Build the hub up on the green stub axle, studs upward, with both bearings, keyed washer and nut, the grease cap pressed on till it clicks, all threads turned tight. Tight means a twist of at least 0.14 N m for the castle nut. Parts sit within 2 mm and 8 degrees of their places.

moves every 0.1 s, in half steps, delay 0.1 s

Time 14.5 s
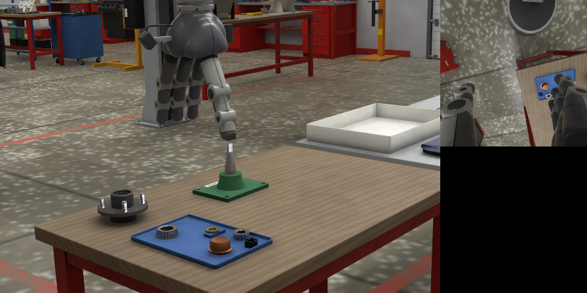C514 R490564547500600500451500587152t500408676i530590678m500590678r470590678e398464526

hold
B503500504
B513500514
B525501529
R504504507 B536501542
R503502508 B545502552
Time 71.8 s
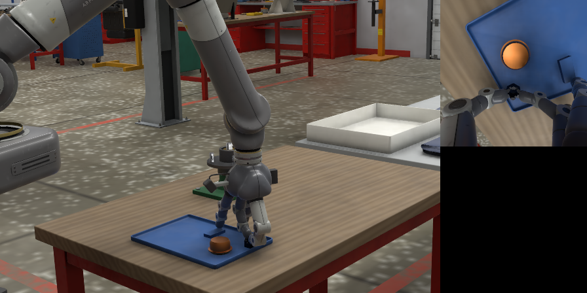C514 R511647621500600500466500594019t500477658i530614665m500520660r470614666e466492601

R499462517500498500500t500508496i500496503m500489495r500497502
R496454537500488500500t500509496i500497502m500487494r500496502
R494454558498474501500e471478523
R493456575498466501500t500509495i500497502m500486493r500496502e474486531
R492460584500464500500e479490527
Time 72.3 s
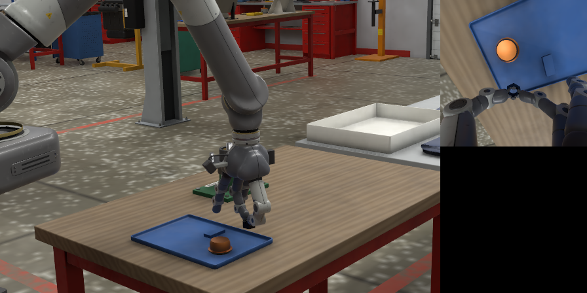C514 R511637628500600500456500590019t500478658i530609669m500520660r470608669e460487603

R494462583500464500500t500510495i500497502m500484492r500497502
R491466582500464500500
R492468586500464500500t500511494i500497502m500482491r500497502
R492470586500464500500t500512493i500496502r500497502
R492470586500464500500m500481490r500497502
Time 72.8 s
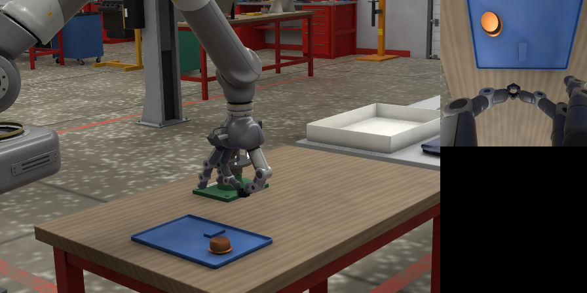C514 R508627652501600500428500569019t500478658i530605671m500520660r470605671e455485611

R492472586500464500500t500513493i500497502r500497502
R490472586501466502500i500497501m500480489r500497501
R490474586500466500500t500514492i500497501m500479488r500497501
R493476588502464499500i500497501m500478488r500497501
R491476588502464499500
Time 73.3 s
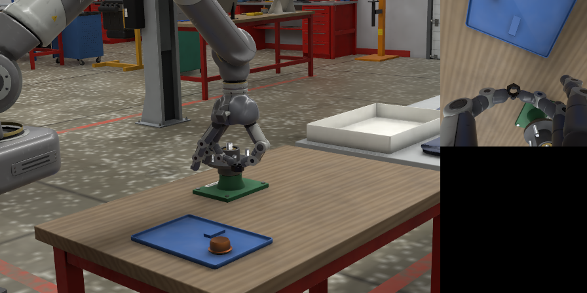C514 R506619676500600500408500540019t500478659i530599674m500520660r470600674e454489619

R493476588500464500500t500515491i500497501m500477487r500497501
R491478588500464500500
R491482588500464500500
R491482588502464499500i500499501r500498501
R493486588502464499500
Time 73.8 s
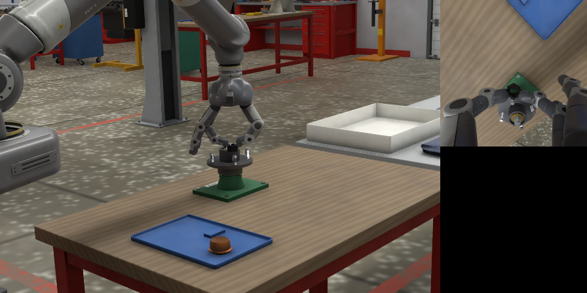C514 R503613701500600500400500505019t500478659i530596675m500520660r470596675e454498629

R491490590500466500500
R492500579499474498500
R493512561501486498500
R496514537
hold
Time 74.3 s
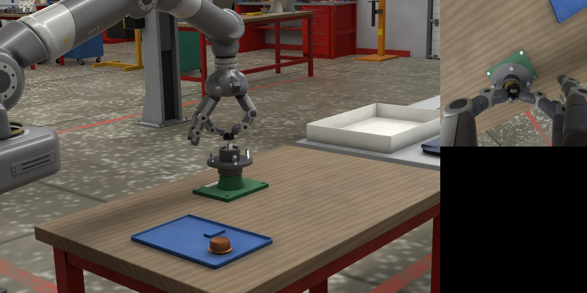C514 R501612723500600499402500478019t500478659i530595676m500520660r470595676e452514643

hold
R500500500
hold
R500500500
hold
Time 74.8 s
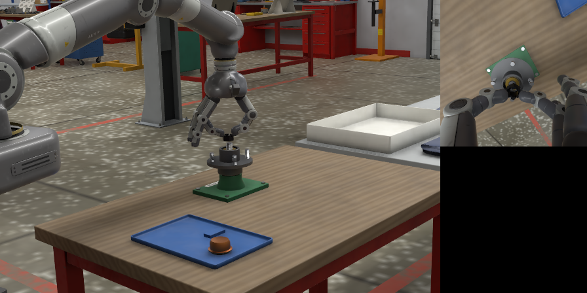C514 R501613725500600500402500478019t500478659i530595676m500520660r470595676e451517644

hold
hold
hold
R502502499
R506506498
R506508498
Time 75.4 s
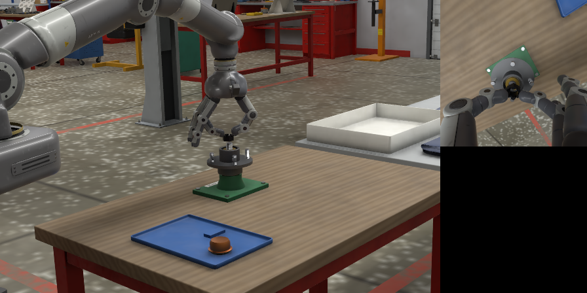C514 R501613725500600500402500478019t500478659i530595676m500520660r470595676e451517644

R502510499
R500510500
R500512500
R500514500
R500514500
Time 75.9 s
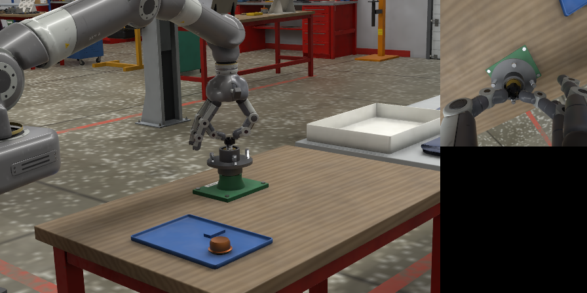C514 R502615725500600500402500478019t500478659i530595676m500520660r470595676e452518644

R500506500
hold
hold
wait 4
R499502498500542500500
R499502498500584500500
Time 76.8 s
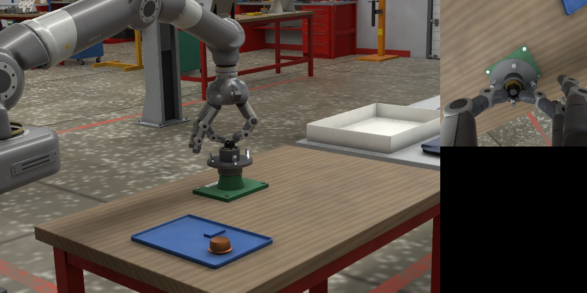C514 R502617725500600500402500478019t500478659i530595676m500520661r470594676e452520645

R499502498500596500500
R499502498500598500500
R500502500502600499500
R500502500502600499500
R500502500500602500500
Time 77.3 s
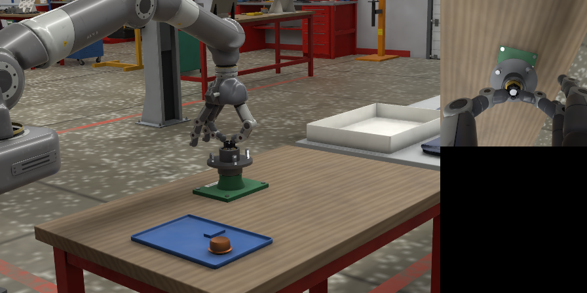C514 R502617725500600500422500562019t500478659i530595676m500520661r470595676e449519647

R500502500500602500500
R500502500500602500500
R500502500500602500500
R500502500500602500500
R500502500502602499500
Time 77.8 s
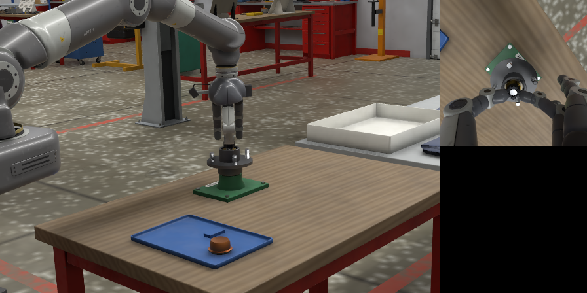C514 R502617726500600500509500600019t500478659i530595676m500520661r470595676e446519650

R500502500502602499500
R500502500500600500500
R500502500500600500500
R500502500500602500500
R502502499500602500500
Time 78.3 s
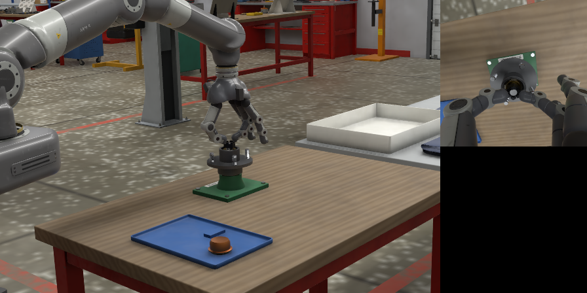C514 R502617726500600500588500547019t500478659i530595676m500520661r470595676e442519652

R502502499500600500500
R502502499499600498500
R502502499500600500500
R502502499500600500500
R502502499500602500500
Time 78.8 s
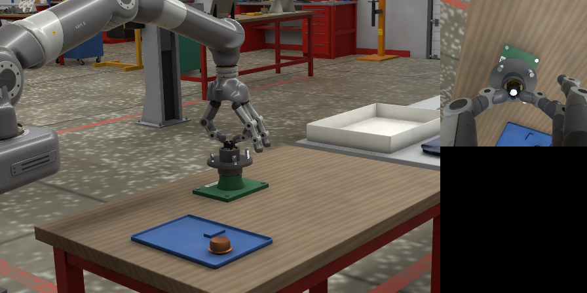C514 R502617726500600501588500452019t500478659i530595676m500520661r470595676e438520655

R502502499500602500500
R502502499500600500500
R502502499498600501500
R502502499498600501500
R501502498500600500500
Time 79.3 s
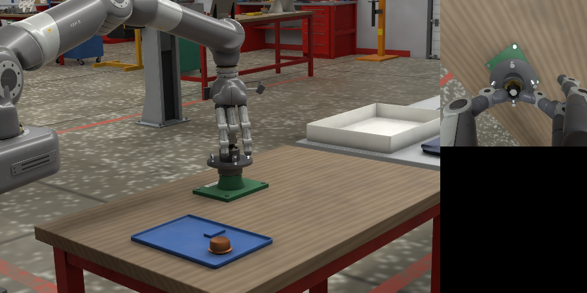C514 R502617725500600500508500400019t500478659i530595676m500520661r470595676e435523658

R501502498500598500500
R502502499500566500500
R502502499500524500500
hold
hold
